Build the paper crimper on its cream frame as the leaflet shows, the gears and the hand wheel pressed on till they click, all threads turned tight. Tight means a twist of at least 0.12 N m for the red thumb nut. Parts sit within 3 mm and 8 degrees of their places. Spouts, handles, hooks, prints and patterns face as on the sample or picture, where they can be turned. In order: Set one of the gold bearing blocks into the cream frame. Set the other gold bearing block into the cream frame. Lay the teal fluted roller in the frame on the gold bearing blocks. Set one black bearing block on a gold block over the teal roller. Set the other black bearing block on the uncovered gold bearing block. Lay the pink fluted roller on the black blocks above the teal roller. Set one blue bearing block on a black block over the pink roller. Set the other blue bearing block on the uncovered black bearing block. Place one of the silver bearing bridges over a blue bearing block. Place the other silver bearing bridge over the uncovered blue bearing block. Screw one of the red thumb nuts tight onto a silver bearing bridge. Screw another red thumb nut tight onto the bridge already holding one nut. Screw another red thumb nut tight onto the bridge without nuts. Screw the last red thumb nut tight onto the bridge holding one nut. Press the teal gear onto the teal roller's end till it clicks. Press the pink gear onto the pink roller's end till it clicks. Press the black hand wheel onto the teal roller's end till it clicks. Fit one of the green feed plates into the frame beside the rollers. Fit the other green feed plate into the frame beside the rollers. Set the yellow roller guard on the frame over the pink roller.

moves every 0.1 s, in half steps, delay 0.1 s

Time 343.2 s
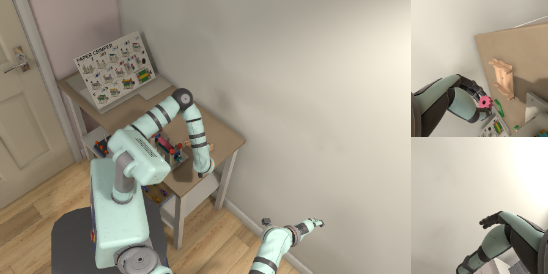C551 R608765363544588520580452536081t513490603i518589604m503590605e529738283 L513817486439546564427498432020t513478604i521445605m505446605e497741486

L473518443525494522500e568522376
L475516441525496522500e553528377
L475514443523496520500e538528381
L471508453519496517500
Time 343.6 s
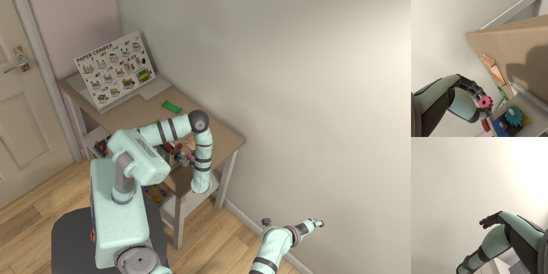C551 R608765363544588520580452536081t513490603i518589604m503590605e529738283 L507821472430517569430500429020t513478604i520445606m505446605e514745452

L466502486510496512500
L464500518t502486496i499509497m500505498
L478500521t502488497i499507498m500504499
hold
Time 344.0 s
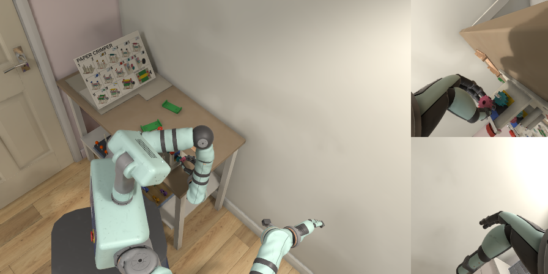C551 R607765363544588520580452536081t513490603i518589604m503590605e529738283 L500822470428508569431500428020t513478604i521445605m505446605e515747448

L498498502
hold
hold
L497496504500502500500
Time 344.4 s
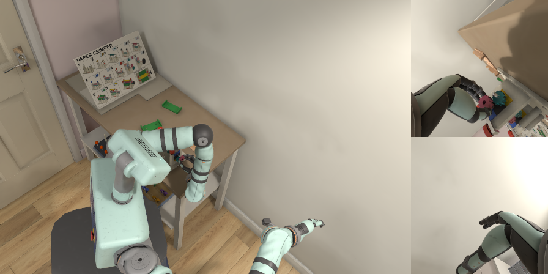C551 R608765363544588520580452536081t513490603i518589604m503590605e529738283 L500822471428508569431500428020t513478604i521445605m505446606e515747448

L495496507502502502500
L495496507501502504500
L495496507501502504500
L493496507
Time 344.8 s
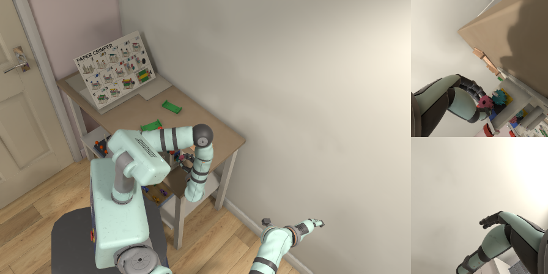C551 R607765363544588520580452536081t513490603i518589604m503590605e529738283 L500822472429506570430499429020t513478604i521445605m505446606e515747448

L491496507
L491496507
L490498509
L490498509
